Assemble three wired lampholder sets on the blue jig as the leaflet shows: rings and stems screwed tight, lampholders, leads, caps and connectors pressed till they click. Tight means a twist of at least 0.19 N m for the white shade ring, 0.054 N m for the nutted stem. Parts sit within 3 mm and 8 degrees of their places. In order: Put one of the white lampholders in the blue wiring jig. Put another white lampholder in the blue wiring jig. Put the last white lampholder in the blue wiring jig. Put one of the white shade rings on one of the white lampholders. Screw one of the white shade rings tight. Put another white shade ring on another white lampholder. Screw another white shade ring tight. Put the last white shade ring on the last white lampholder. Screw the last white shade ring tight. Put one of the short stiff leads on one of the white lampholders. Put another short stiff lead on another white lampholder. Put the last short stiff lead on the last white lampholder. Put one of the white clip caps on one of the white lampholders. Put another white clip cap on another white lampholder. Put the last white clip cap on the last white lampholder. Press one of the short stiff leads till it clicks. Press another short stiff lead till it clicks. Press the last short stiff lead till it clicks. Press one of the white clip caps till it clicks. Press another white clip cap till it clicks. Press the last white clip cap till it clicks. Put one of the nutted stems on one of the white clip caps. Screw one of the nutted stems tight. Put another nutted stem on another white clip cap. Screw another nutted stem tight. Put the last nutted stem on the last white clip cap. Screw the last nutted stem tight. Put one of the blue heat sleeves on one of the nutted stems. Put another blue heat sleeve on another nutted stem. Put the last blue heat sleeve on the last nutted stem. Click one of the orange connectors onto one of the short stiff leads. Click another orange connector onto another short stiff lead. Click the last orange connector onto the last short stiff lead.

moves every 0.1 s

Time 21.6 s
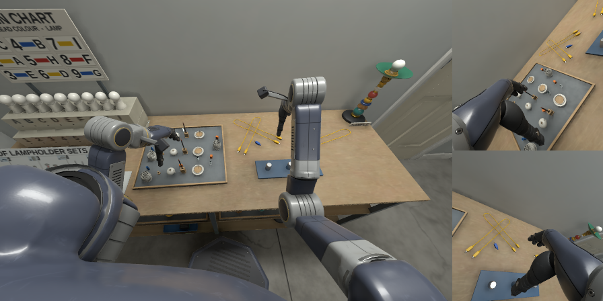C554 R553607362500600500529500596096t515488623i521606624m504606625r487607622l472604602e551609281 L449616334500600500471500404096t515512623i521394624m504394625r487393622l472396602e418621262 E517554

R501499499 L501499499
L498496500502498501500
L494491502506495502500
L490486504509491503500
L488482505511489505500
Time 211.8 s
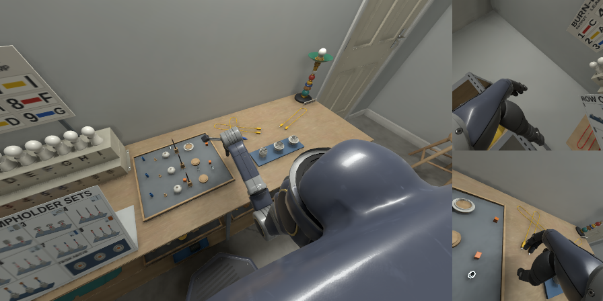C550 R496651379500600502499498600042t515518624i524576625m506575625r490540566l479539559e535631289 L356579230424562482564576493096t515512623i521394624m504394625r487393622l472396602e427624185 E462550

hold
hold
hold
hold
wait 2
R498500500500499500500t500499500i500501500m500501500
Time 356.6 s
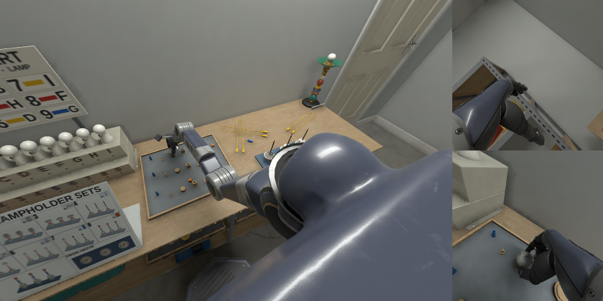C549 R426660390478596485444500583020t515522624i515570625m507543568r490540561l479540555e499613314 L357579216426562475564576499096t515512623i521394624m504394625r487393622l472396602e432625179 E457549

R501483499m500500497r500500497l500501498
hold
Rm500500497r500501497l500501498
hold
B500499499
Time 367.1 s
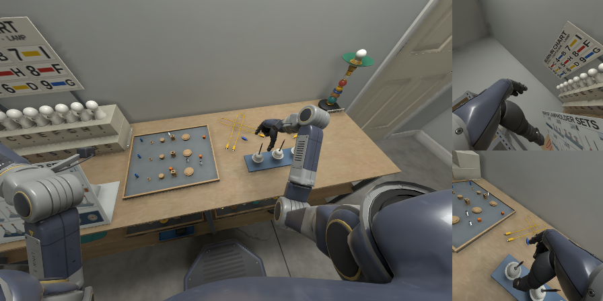C554 R541631361479597489456500590053t515502624i515597626m507543574r490540566l478539559e552626283 L371578297424562518554576465096t515512623i521394624m504394625r487393622l472396602e415623225 E489554

R499500499503483496500t500513488i500489498
R499500499504482496500t500511484i500490491
R499499499504482496500t501512488i501487482
R499499499504483495500t501513494i501489485
R499499499505483496500t501510498i501490491
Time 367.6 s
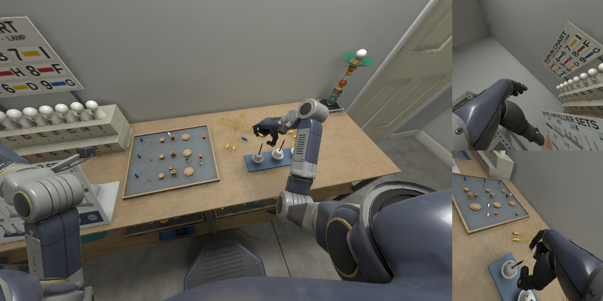C554 R540631361491599492429499570024t517521607i516577609m507543574r490540566l478539559e554624287 L371578297424562518554576465096t515512623i521394624m504394625r487393622l472396602e415623225 E489554

R499499499505482496500t500504499i501490498
R499500499504482496500i501495500
R500500499504483497500t500498500i501495500
R500499499504485497500t500499500i500496500
R500499499504488498500t500502500
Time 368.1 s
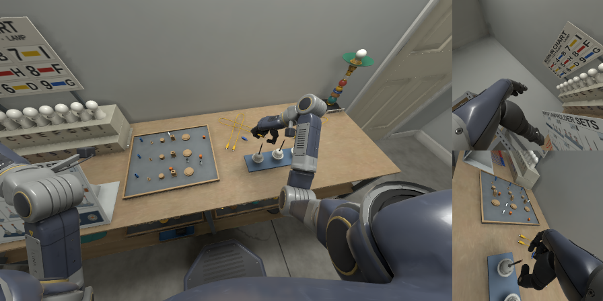C554 R540631361499600498411500545017t517523606i517567608m507543574r490540566l478539559e556622291 L371578297424562518554576465096t515512623i521394624m504394625r487393622l472396602e415623225 E489554

R500499499503492499500t501504500
R500500499501496499500t500501500i500498499
Rt501504499i501495498m500500498r500500498l501501499
Rt500499500i500499500m499500500r500500499l501500500
Rt500503499i500498499m500500499r500500499l500500499
Rt500500501i499503501m500500501r500500501l500500501
hold
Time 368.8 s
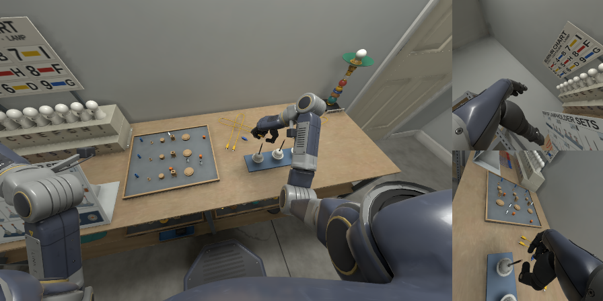C554 R540631361500600500408500540011t517528606i518565607m506543574r490540565l479539559e557621292 L371578297424562518554576465096t515512623i521394624m504394625r487393622l472396602e415623225 E489554

hold
hold
hold
R501510498
R501520497
R501523497
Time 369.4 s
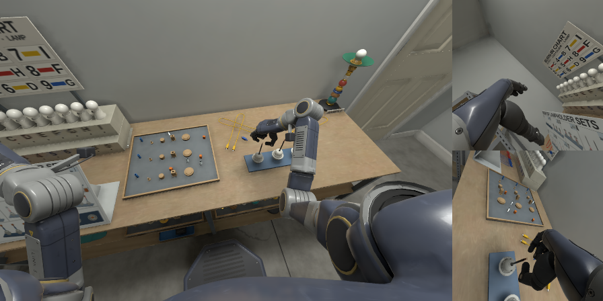C554 R540637361500600500408500540012t517527607i517566608m506543574r490540566l479539560e556622289 L371578297424562518554576465096t515512623i521394624m504394625r487393622l472396602e415623225 E489554

R501519499
R501511499
hold
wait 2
Rt500504500i500496500
Rt500505500i500495500
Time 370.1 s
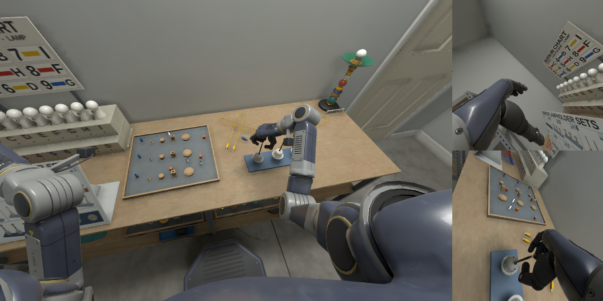C554 R540641361500600500408500540012t517528607i517566608m506543574r490540566l479539560e556624287 L371578297424562518554576465096t515512623i521394624m504394625r487393622l472396602e415623225 E489554

hold
Ri500495500
Rt500501500i500495500
Rt500502500i500495500
Rt500503500i500495500
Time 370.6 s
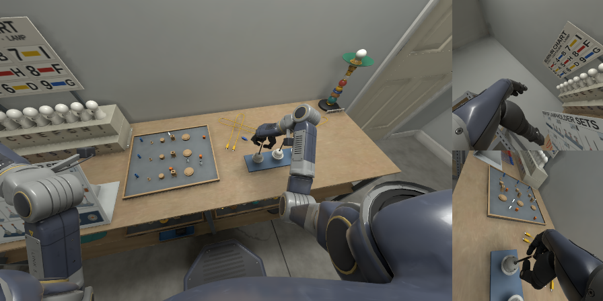C554 R540641361500600500408500540003t517533607i518558608m506543574r490540566l479539560e556624287 L371578297424562518554576465096t515512623i521394624m504394625r487393622l472396602e415623225 E489554

Rt500503500i500495500
Rt500503500i501495500
Rt500503499i500496499
Rt500499499i500499499
Rt501506495i501493495m500500499r500500499l500500499
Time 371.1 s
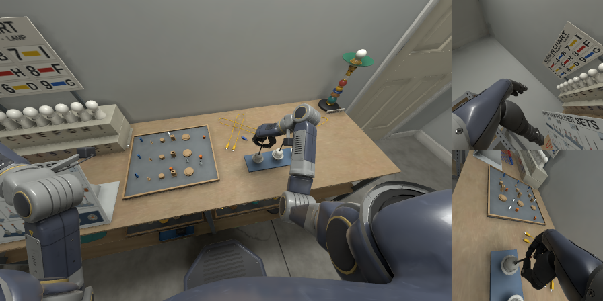C554 R540641361500600500408500540000t517536607i519553608m506543574r490540566l479539560e556624287 L371578297424562518554576465096t515512623i521394624m504394625r487393622l472396602e415623225 E489554

Rt502514491i503486490m500500497r500500497l500500497
Rt503520487i504482486l501500497
Rt502517490i504483488m500500497r500500497
Rt502514493i503486492m500500497r500500497l501501498
R501500499t501509496i502490495m500500497l501500498
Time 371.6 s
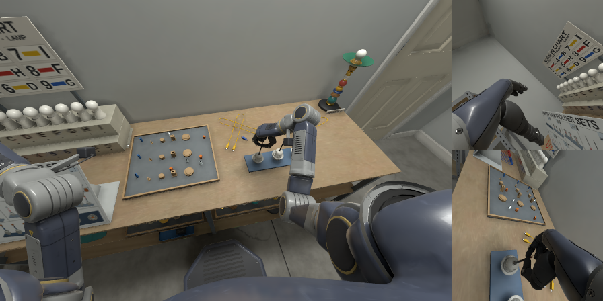C554 R540641361500600500408500540000t518537606i519552608m507543570r490540562l479539556e556624287 L371578297424562518554576465096t515512623i521394624m504394625r487393622l472396602e415623225 E489554

R501502499t501508496m500500497r500500497l500500498
R501503499i502491494m500500497r500500497l500500498
Rt501510494i502490493m500500497l500500498
Rt501512493i502488492m500500497r500501497l500501498
Rt502514492i503487491m500500497l500501498
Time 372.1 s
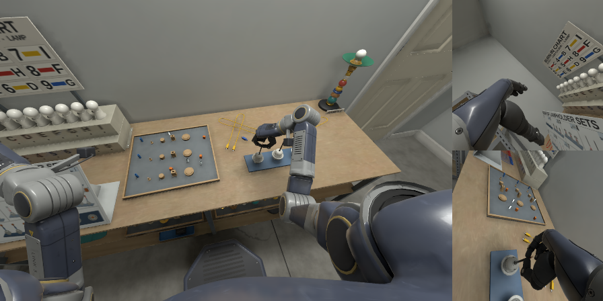C553 R540641361500600500408500540000t518536606i520552607m507543565r490540558l479540553e556624287 L371578297424562518554576465096t515512623i521394624m504394625r487393622l472396602e415623225 E489554

Rt502516491i503485490m500501498
Rt502519488i503482487r499501499l500501499
R501500499t502520487i504482486m500501499
R501499499500501500500r499501499
R501499499500506500500r500502499
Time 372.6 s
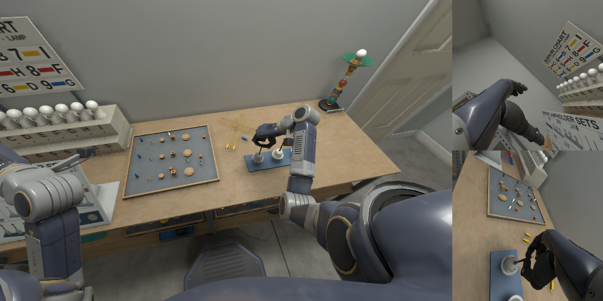C554 R540641361500600500409500541000t518537606i519552608m507545563r490542556l478541551e556624287 L371578297424562518554576465096t515512623i521394624m504394625r487393622l472396602e415623225 E489554

R501499498500510500500t502518488i504483487
R501500498500507500500t502514492i503486491m500501499l500501499
R500502499500503500500t501509495i502490494r500501499
Ri502491494
R501502499t501511494i502489493
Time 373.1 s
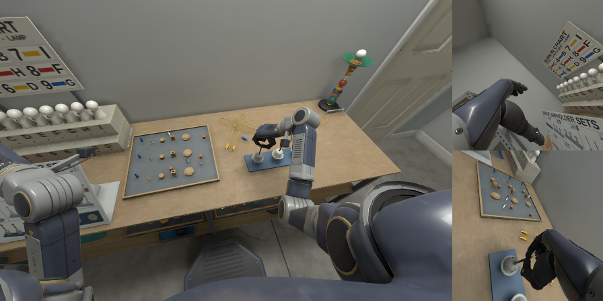C553 R540641361499600500413499550000t518536606i519552608m507546562r490544555l478542550e555625284 L371578297424562518554577465096t515512623i521394624m504394625r487393622l472396602e415623226 E489554

Rt501513493i503487492
Rt502515491i503486490m500499501l500500501
Rt502518489i503483487r500500501
R501504499t502520488i504482486
R501506499
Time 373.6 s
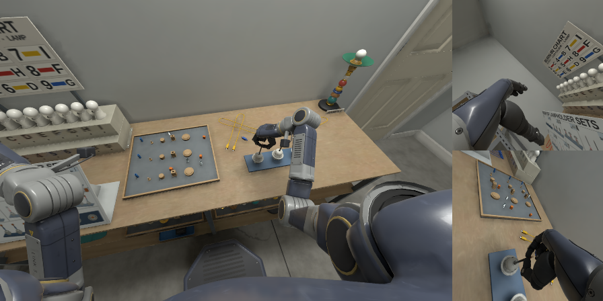C553 R540641361499600501413499550000t518537606i519552608m507545563r490544556l478542551e555625284 L371578297424562518554576465096t515512623i521394624m504394625r487393622l472396602e415623225 E489554

R501509498
R501511498
R501513498
R501515498
R501500499
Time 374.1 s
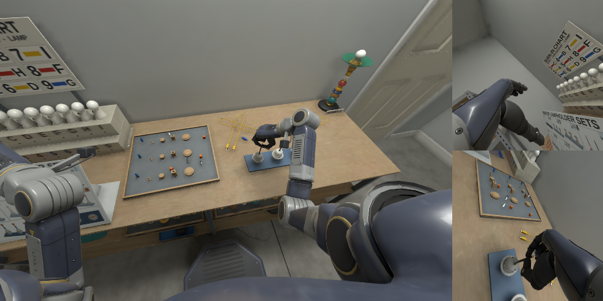C553 R540642362499600502413498550000t518536605i519553606m507545563r490544556l478542551e555625285 L371578298424562518554576465096t515512623i521394624m504394625r487393622l472396602e415623226 E489554

hold
R501500500500500500500
R501501498
hold
hold
